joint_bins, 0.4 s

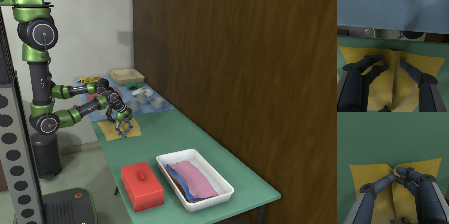R joints -21 -11 113 -14 -65 -157, 436 -111 816, -2 1 -100, -100 1 2, 0, tips 0 1 143, 12 15 144, -12 12 146. L joints -26 -10 112 -18 -66 -152, 433 84 818, 0 0 -100, 100 0 0, 30, tips 0 24 147, 12 -31 147, -12 -16 147. Torso joints 643. Base. Camera 121 -1390 1523, 38 83 -40, 91 -40 3

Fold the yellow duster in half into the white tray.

128 128 128 128 128 128 0 128 128 128 128 128 128 128 128 128 129 128 129 128 128 127 32 128 124 128 128 128 128 128 133 127 128 128 128 128
